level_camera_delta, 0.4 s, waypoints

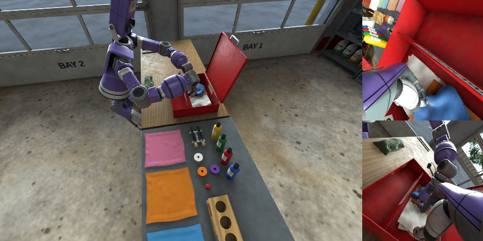R 65 671 809, 24 97 4, -18 0 98, 21, tips 15 22 124, 15 72 126, 7 43 74, -10 40 66. L 100 827 1003, 37 88 30, -7 -30 95, 0, tips 13 -41 124, 16 -55 125, 6 -45 63, -10 -44 56. Base. Camera 1734, -1 76 64, 100 2 0

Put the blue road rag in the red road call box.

R500500500500500500499t500500500i500499500m500500499r500500500 L499502497500500500500t502493498i501508498m500500501r500500501 B500500500
